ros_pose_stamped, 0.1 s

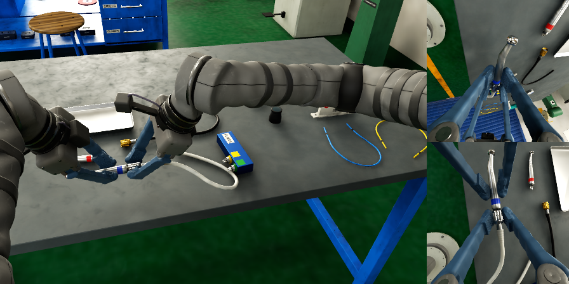R 622 -50 98, 50 19 -84, 75 -58 31, 16. L 654 -6 101, -4 -54 -84, 74 -58 34, 13. Camera 206 290 588, 44 -64 -63, -80 -60 4
right_pose: {position: {x: 0.6217, y: -0.0503, z: 0.0985}, orientation: {x: 0.844, y: 0.456, z: 0.279, w: 0.036}}
right_gripper: {position: 0.0163}
left_pose: {position: {x: 0.6543, y: -0.0056, z: 0.1008}, orientation: {x: 0.878, y: 0.387, z: -0.132, w: 0.249}}
left_gripper: {position: 0.0134}

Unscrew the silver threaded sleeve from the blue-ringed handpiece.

right_pose: {position: {x: 0.6207, y: -0.0490, z: 0.0991}, orientation: {x: 0.738, y: 0.488, z: 0.378, w: 0.274}}
right_gripper: {position: 0.0004}
left_pose: {position: {x: 0.6551, y: -0.0048, z: 0.1012}, orientation: {x: 0.876, y: 0.389, z: -0.131, w: 0.253}}
left_gripper: {position: 0.0000}
